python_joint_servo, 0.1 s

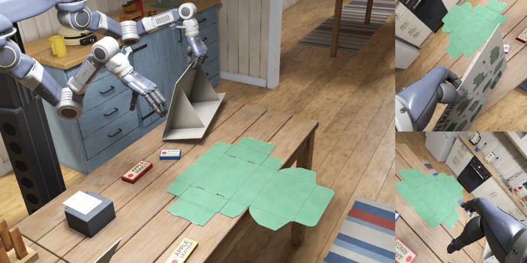R joints -55 39 40 108 -32 -98 -3, 489 -67 339, 0 0 -100, 100 0 0, 96, tips 15 -12 123, 21 106 124, 4 106 125, -13 107 122, -28 104 102. L joints 66 64 -59 72 65 -97 -30, 469 442 291, -37 12 -92, -82 42 38, 0, tips 19 -44 123, 19 -56 125, 7 -52 125, -12 -45 119, -27 -52 109. Torso joints 705. Base. Camera 1048 -1175 959, -29 81 -50, 95 30 -6
right.servo_j([-0.954, 0.686, 0.697, 1.890, -0.563, -1.708, -0.056])
right.gripper.move(0.096)
right.move_thumb(0.015, -0.012, 0.123)
right.move_index(0.021, 0.106, 0.124)
right.move_middle(0.004, 0.106, 0.125)
right.move_ring(-0.013, 0.107, 0.122)
right.move_little(-0.028, 0.104, 0.102)
left.servo_j([1.151, 1.117, -1.037, 1.259, 1.127, -1.686, -0.519])
left.gripper.move(0.000)
left.move_thumb(0.019, -0.044, 0.123)
left.move_index(0.019, -0.056, 0.125)
left.move_middle(0.007, -0.052, 0.125)
left.move_ring(-0.012, -0.045, 0.119)
left.move_little(-0.027, -0.052, 0.109)
torso.move(0.705)
base.move(0.000, 0.000, 0.000)

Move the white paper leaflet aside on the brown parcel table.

right.servo_j([-0.953, 0.686, 0.697, 1.890, -0.562, -1.708, -0.057])
left.servo_j([1.151, 1.189, -1.019, 1.272, 1.184, -1.745, -0.488])
left.move_thumb(0.015, -0.075, 0.105)
left.move_index(0.020, -0.038, 0.116)
left.move_middle(0.005, -0.042, 0.120)
left.move_ring(-0.012, -0.045, 0.120)
